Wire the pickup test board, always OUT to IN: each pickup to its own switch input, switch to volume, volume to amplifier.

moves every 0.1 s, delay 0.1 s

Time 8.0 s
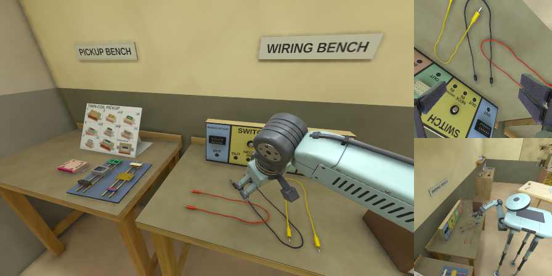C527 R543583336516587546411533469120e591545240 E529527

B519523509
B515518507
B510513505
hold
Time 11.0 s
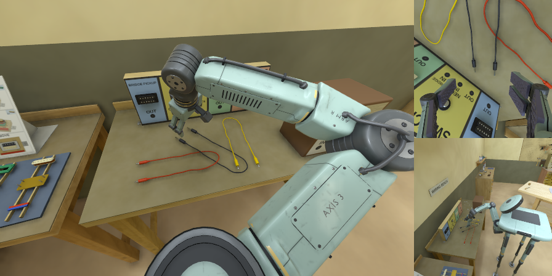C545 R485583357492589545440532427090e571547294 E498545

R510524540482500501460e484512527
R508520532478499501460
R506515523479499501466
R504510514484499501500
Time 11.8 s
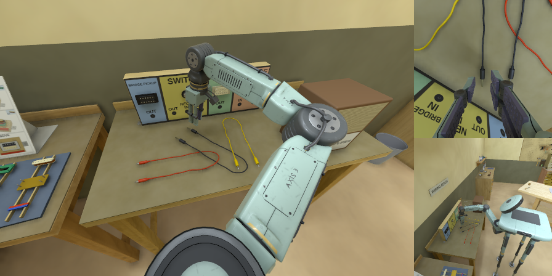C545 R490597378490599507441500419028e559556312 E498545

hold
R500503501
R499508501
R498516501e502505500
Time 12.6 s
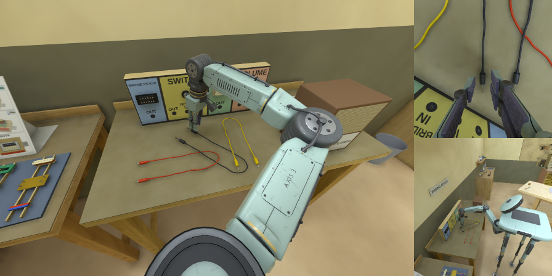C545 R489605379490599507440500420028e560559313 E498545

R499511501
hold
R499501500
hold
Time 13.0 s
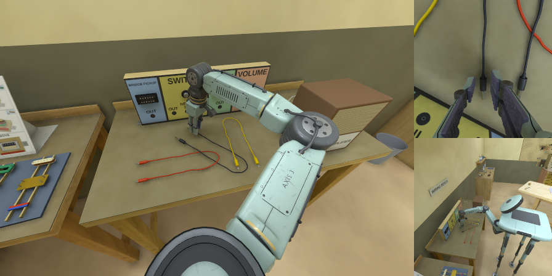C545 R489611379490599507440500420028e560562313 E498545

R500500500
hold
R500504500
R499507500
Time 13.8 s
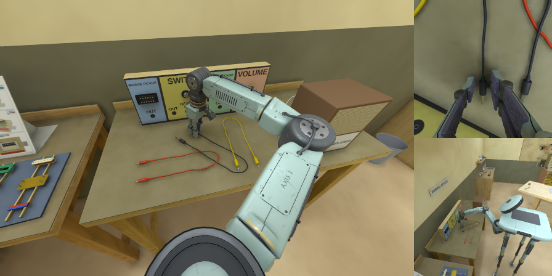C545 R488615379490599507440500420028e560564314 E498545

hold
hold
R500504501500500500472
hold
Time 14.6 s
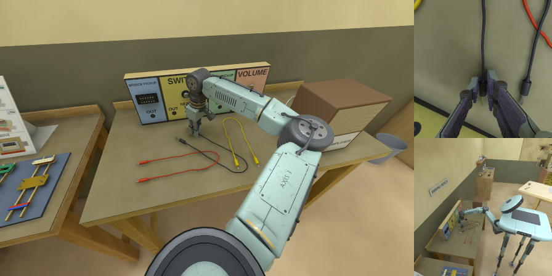C545 R488615379490599506440499420014e560565314 E498545

hold
hold
hold
hold
R501498501
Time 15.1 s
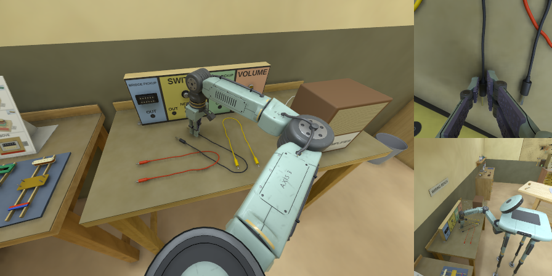C545 R488615379490599507440499420013e560565314 E498545

R501490501e500491498
R501476499501500500500
R502464497502501500500
R505457492505502499500
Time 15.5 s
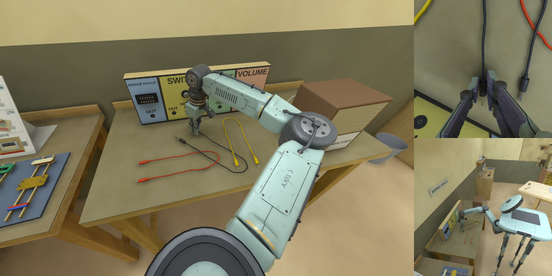C545 R488608379490599508440501420013e560560313 E498545

R509453487508503498500e511472480
R512451482510504498500e514470474
R513452480511505498500e515472471
R514453479511505498500
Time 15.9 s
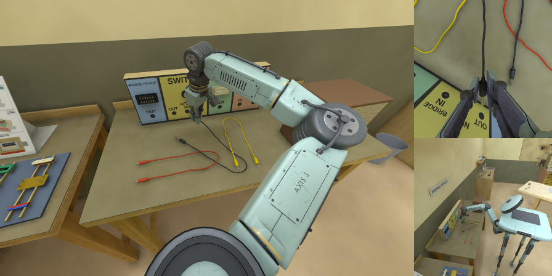C545 R492591374493598519437510423013e564551306 E498545

R514453480511505498500
R514453480512504499500e511480470
R513454481512504499500e510483471
R512459482510504499500e508495483
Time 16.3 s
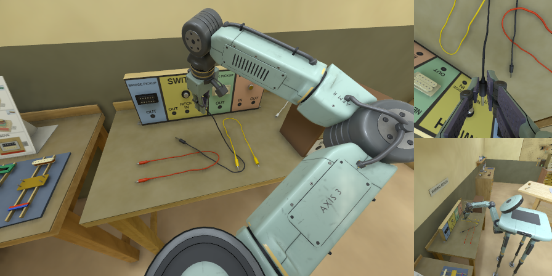C545 R498568364497592539432527432013e571540290 E498545

R510465485509504499500e506501491
R507475490506503499500
R505484494504501499500
hold
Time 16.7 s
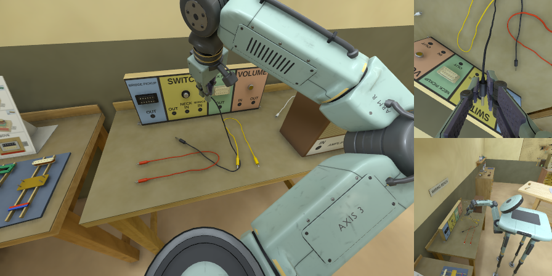C545 R502556359500587549429535439013e572540287 E498545

R501498500
hold
hold
hold
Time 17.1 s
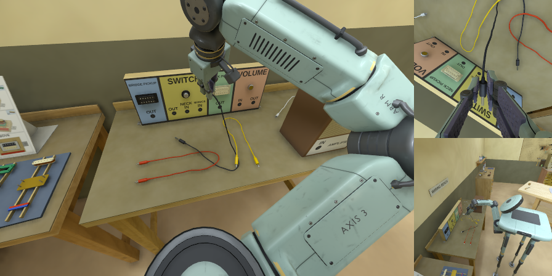C545 R503554358501587550429536439013e573539286 E498545

hold
hold
hold
R497497495501501501500
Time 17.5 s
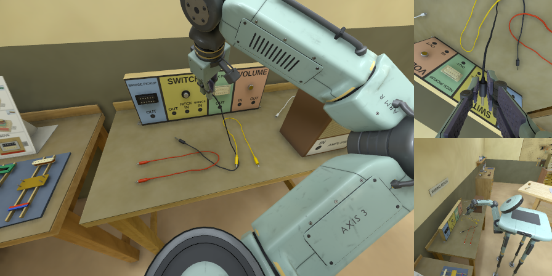C545 R503554358501587550429536439013e573539286 E498545

R494492489502502502500
R490485480503502503500
R485479472504503505500
R483476468505503506500e500488487
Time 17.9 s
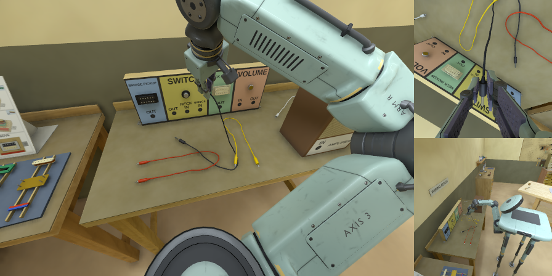C545 R499549352499585553426536442013e573537283 E498545

R484477469505503506500
R488482476504502504500
R492489485502502503500
R496496494
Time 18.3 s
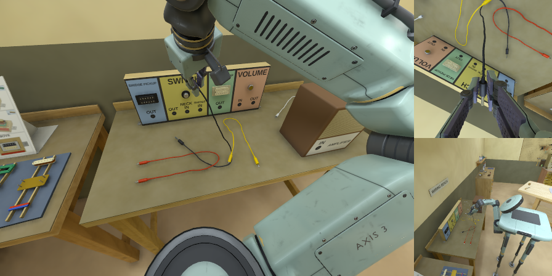C545 R494541341496581559422534447013e572534280 E498545

R499499498
hold
hold
hold
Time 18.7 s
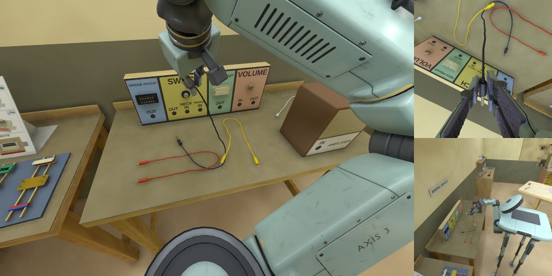C545 R493540339495580559421533448013e572533279 E498545

hold
hold
R502499496498499502500
R504498491495499506500
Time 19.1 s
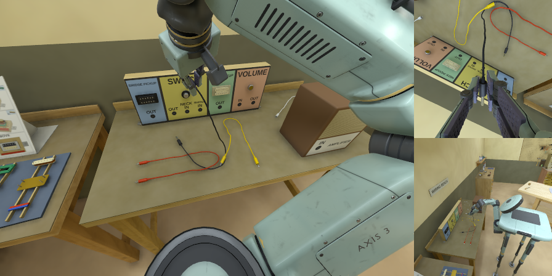C545 R493540339495581559421533448013e573534279 E498545

R509496483490498511500
R512494475485498515500
R515492468481497519500e514524494
R517492466479497521500e515527492
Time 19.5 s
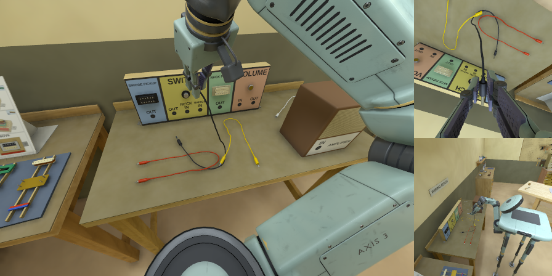C545 R496539332481586548419514443013e576540279 E498545

R526496469479501520500e517524479
R534502478482505515500e518518465
R543509492489511506500e515512462
R549516506496516498500e510503456
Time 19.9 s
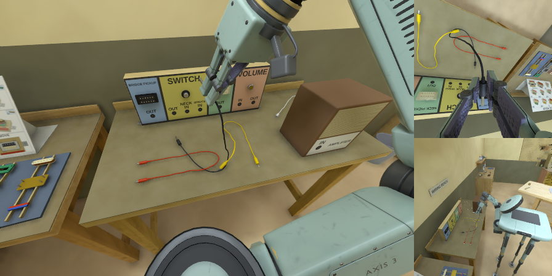C545 R507537320457587524420475446013e583549270 E498545

R550520514500518494500e506498455
R551521517501519493500e502493454
R549522520502518493500e501496464
R546524524503516493500e501502478
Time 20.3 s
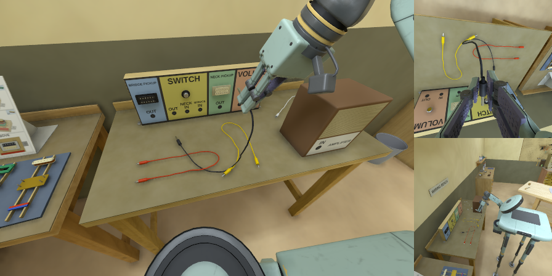C545 R528545325468590530408478468013e587550251 E498545

R541526530503514493500e502506492
R536527536503512493500e502506502
R530527541503508493500e501504511
R526528544503506492500
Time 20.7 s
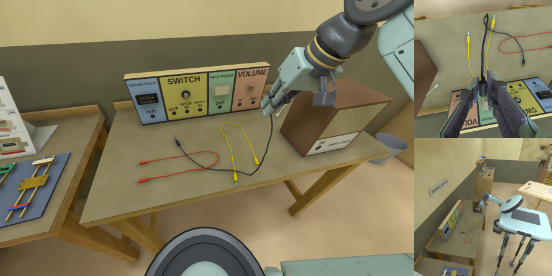C545 R546556337483591538402487487013e587552246 E498545

R521527545502504492500
R518527547502503493500
R517528548502503493500e498503528
R517529548501503493500e496501529
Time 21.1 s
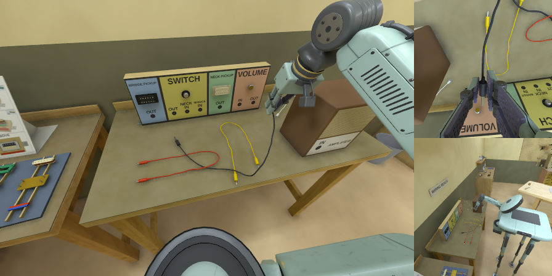C545 R556569358495591541400498494013e587554259 E498545

R517529548500501494500e495503531
R515528546499499495500e493505536
R514529546497497496500e491507539
R513530546495495497500e487507545
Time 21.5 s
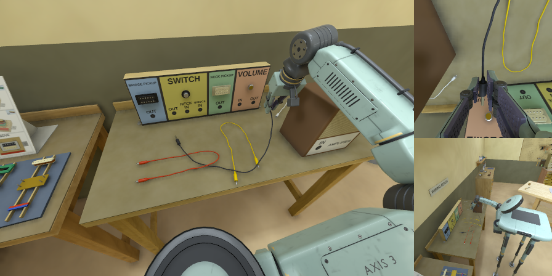C545 R563579375502592539400504495013e585555269 E498545

R512532546492492499500e482510551
R510532545490490500500e476511555
R507532544490490501500e470510557
R505528541491491501500e464508555
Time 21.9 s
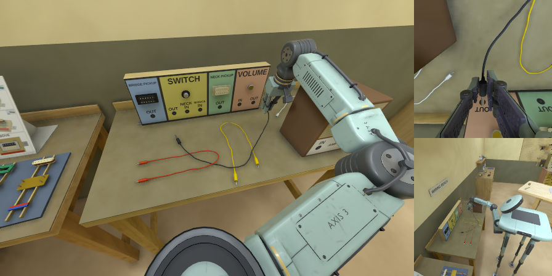C545 R569593394499596528401504484013e578559290 E498545

R501522535493494500500e463506548
R496516527495497499500e467504536
R495511520497499498500e473502527
R495508515
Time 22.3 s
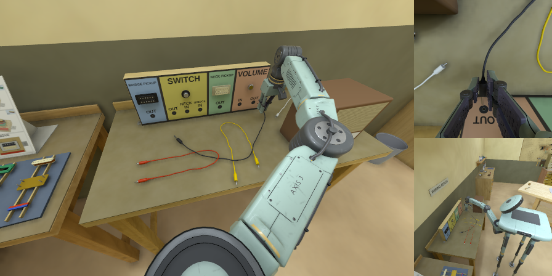C545 R570604409495599515403499475013e560563313 E498545

R497504509499500499500
hold
hold
hold
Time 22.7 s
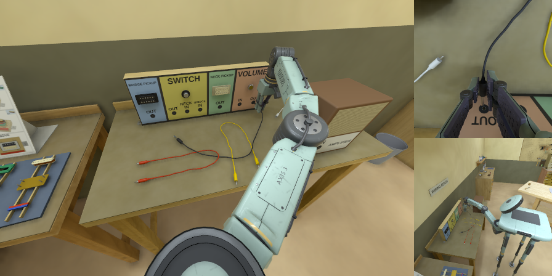C545 R569605412496599514403500475013e557563316 E498545

R497500503
R495500506
R495500507
R498500506
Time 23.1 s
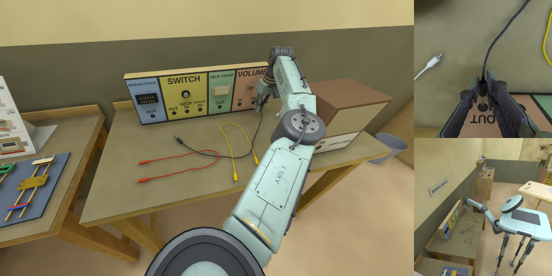C545 R568605413496599514403500475013e555563317 E498545

R499500504
hold
hold
hold
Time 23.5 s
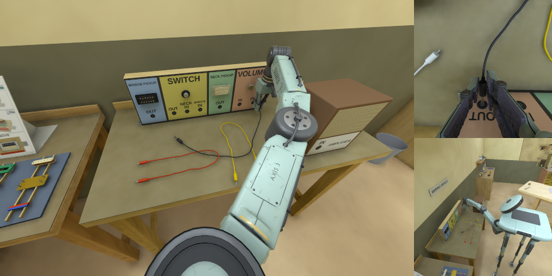C545 R567605415497599514403500475013e552562319 E498545

R500499501502500501500
R500498503504500501500
R499498505505500501500
R498498507504500501500
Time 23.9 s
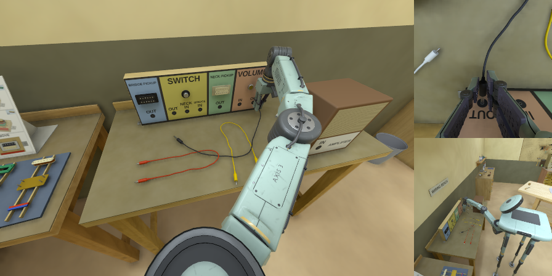C545 R567605416496598518403500475013e555563318 E498545

R497499509503500501500
R497500510503500501500
R497500512
R496500512503500500500
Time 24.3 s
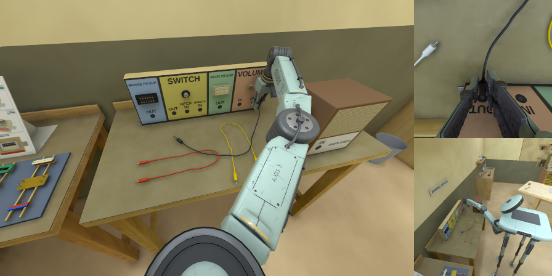C545 R566605418494598520403500475013e553563319 E498545

R496500512503500500500
R495500513504500501500
R495500513
hold
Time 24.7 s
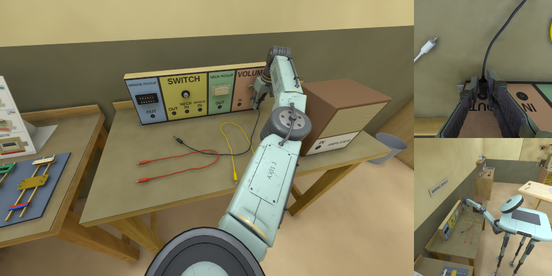C545 R566605420494598521403499475014e550563321 E498545

hold
hold
R498499505
R498500503
R499500502
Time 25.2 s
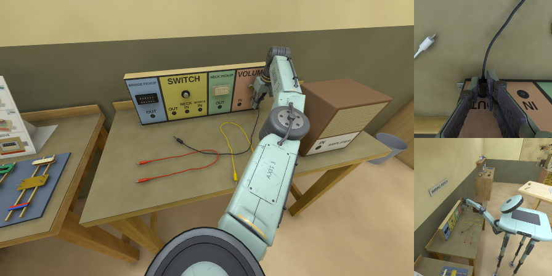C545 R566605421494597522403500475013e549563322 E498545

R499499500
R499499500
hold
hold
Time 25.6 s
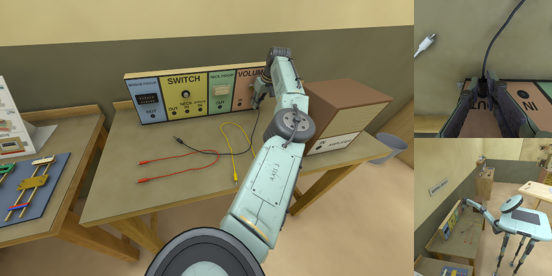C545 R566605421494597523403500475013e552564320 E498545

R500499500500500500514
hold
hold
hold
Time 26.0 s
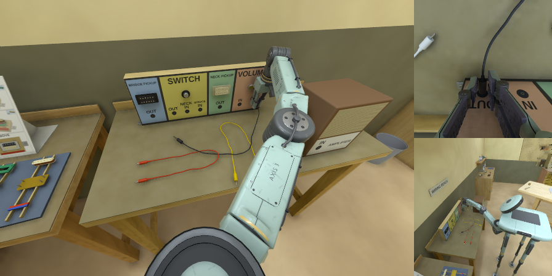C545 R566605421494597523403500475022e552564320 E498545

hold
R500500500
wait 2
R500502499
R500503498
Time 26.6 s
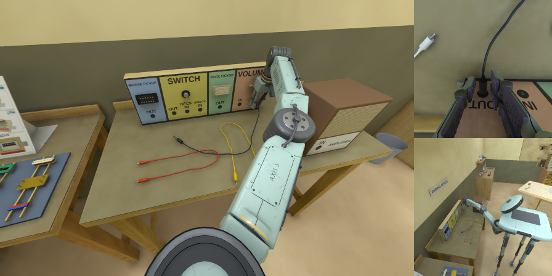C545 R566605421494597523403500475028e552564320 E498545

R501504498499500500500
R501503498
hold
hold
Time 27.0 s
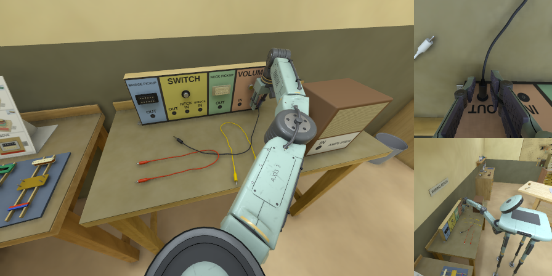C545 R566606420494597522403500475028e553564319 E498545

hold
R499501500499500500472
hold
R500500500
hold
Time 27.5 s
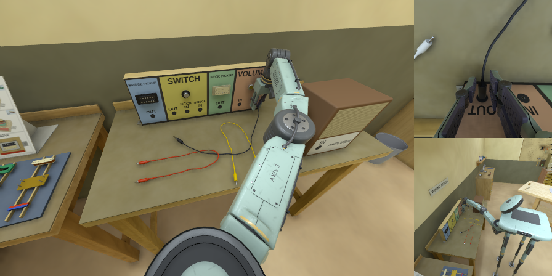C545 R566606420494597521403500475021e552564320 E498545

hold
hold
hold
hold
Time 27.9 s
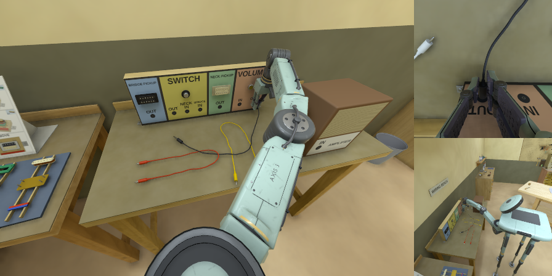C545 R566606420494597521403500475013e552564320 E498545

hold
hold
R500500500503500500500
R500501500504500500500
R500500500503500501500
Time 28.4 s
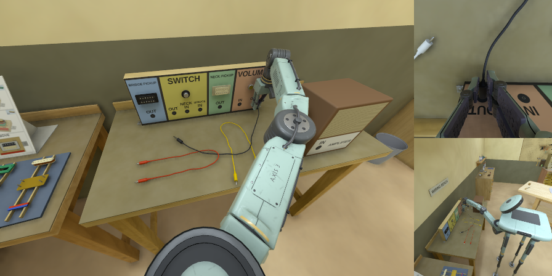C545 R566607420494597523403500475013e554565319 E498545

hold
R500500500500500500500
R500499500499500500500
R500499500498500500500
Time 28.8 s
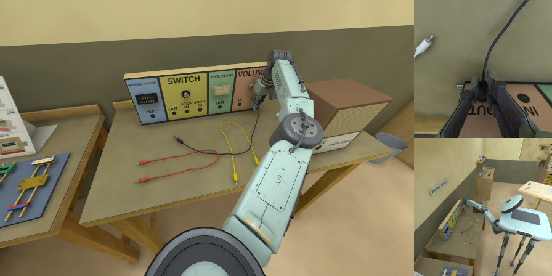C545 R566607420494597525403500475013e556565317 E498545

hold
hold
R499500503
R498500506
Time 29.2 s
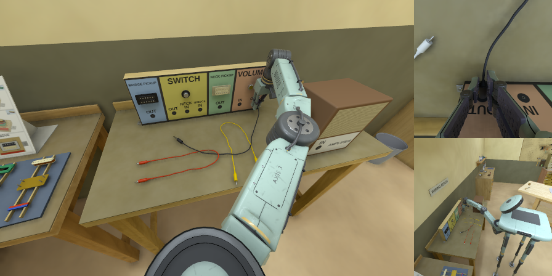C545 R566606420494597523403500475013e554565318 E498545

R497500509
R496500512
hold
hold
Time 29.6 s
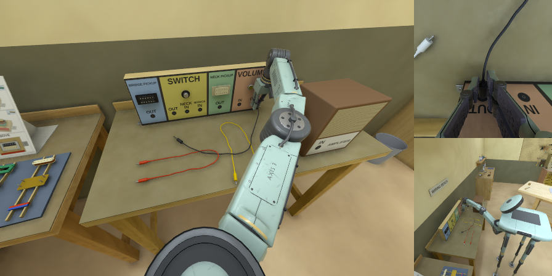C545 R566606421493597522403499475013e549564322 E498545

hold
R497500505
R498500503
R499500501
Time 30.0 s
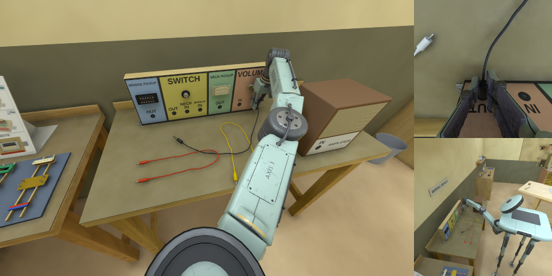C545 R566606421494597522403499475013e549564322 E498545

R500500500
hold
hold
R499500500501500500515
